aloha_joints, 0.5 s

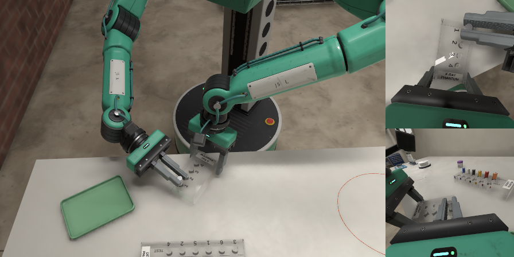R joints 60 -11 -63 40 -60 46 -81, 688 292 59, 0 96 -27, 100 0 0, 12. L joints 100 53 -122 108 73 -58 64, 594 303 22, 26 2 -97, 5 -100 -1, 70. Torso joints 585. Camera 951 566 706, -48 -41 -77, -61 79 -4
[1.753, 0.921, -2.134, 1.893, 1.276, -1.014, 1.119, 0.64, 1.049, -0.184, -1.103, 0.696, -1.050, 0.797, -1.412, 0.11, 0.585]

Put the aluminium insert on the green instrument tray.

[1.753, 0.921, -2.134, 1.893, 1.278, -1.014, 1.117, 0.55, 1.061, -0.173, -1.111, 0.724, -1.056, 0.789, -1.380, 0.00, 0.585]
